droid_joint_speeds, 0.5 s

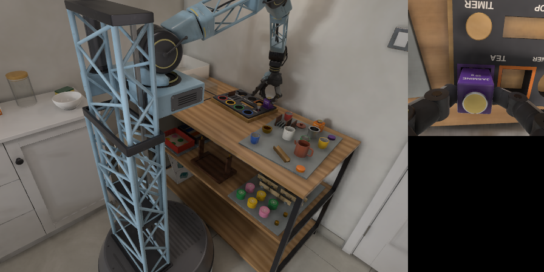R joints 14 64 24 81 -34 40 -60, 847 9 864, 4 0 -100, 11 99 1, 38, tips 0 -33 175, 30 106 171, 0 29 178, -30 95 176. Torso joints 633. Base. Camera -413 -721 1499, 59 59 -55, 73 -68 5

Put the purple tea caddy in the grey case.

[-0.01, 0.04, -0.01, -0.02, -0.01, -0.02, 0.00, 0.84, 0.000, 0.000, 0.000, 0.000, 0.000, 0.000, 0.000, 0.000, 0.000, 0.000, 0.000, 0.000, 0.000, 0.000, 0.000, 0.000]
